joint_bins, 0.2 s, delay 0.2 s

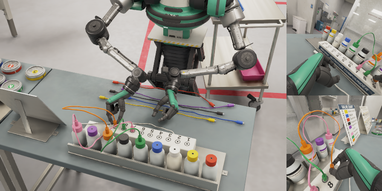R joints 68 24 -88 85 15 -87 152, 613 -102 84, 60 19 -78, 34 -94 4, 2, tips 16 35 124, 16 59 125, 7 45 63, -10 43 56, -22 42 51. L joints 33 34 -71 107 -27 -72 158, 510 53 59, 70 -51 -50, -59 -81 0, 14, tips 15 -26 124, 15 -68 126, 6 -43 74, -10 -40 66, -21 -39 60. Torso joints 336. Base. Camera 1528 374 1072, -72 -27 -64, -33 94 -3

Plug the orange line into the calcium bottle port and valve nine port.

126 127 127 125 127 130 129 0 128 129 127 128 127 127 128 128 128 128 128 128 128 128 128 128 128 128 128 128 128 128 38 128 128 128 128 128 128 128 128 128 128 128 128 128 128 128 128 128 128 128
